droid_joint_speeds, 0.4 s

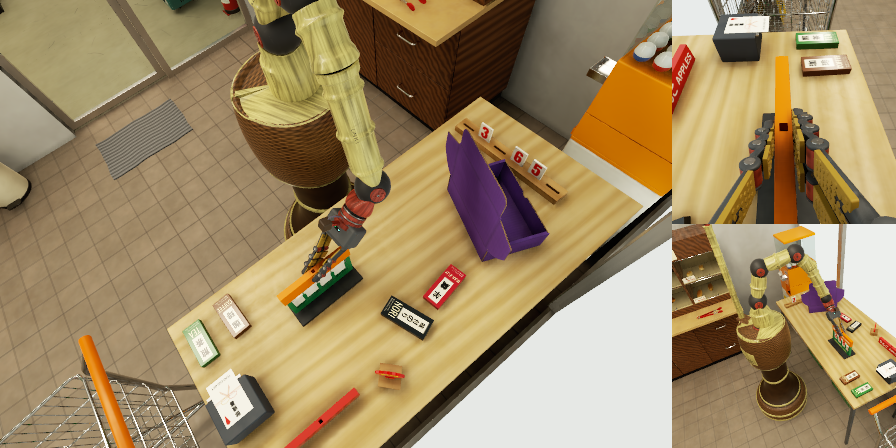R joints 35 16 53 88 -82 48 -29, 347 -467 973, -29 -69 -66, -92 39 0, 17. Torso joints 340. Base. Camera 669 -669 1870, -33 34 -88, 87 48 -14

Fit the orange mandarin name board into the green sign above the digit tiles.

[0.00, 0.00, 0.00, 0.00, 0.00, 0.00, 0.00, 0.70, 0.000, 0.000, 0.000, 0.000]
